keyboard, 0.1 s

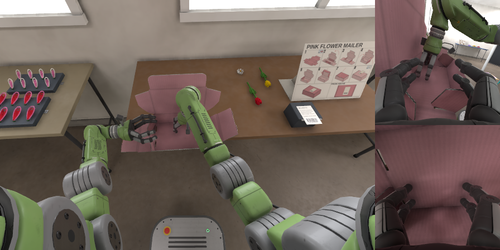R 1 684 462, -1 99 14, -100 -1 -2, 100, tips 18 -58 147, 18 58 147, -18 58 147, -18 -58 147. L -151 597 405, 99 -3 13, 12 -15 -98, 69, tips 18 42 147, 18 -43 147, -18 -54 146, -18 43 147. Base. Head 0 55. Camera 1464, 0 82 57, 100 0 0

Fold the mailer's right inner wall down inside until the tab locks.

L> x8 thumb 0 -1 0 index 0 2 0 middle 0 4 0 ring 0 -1 0
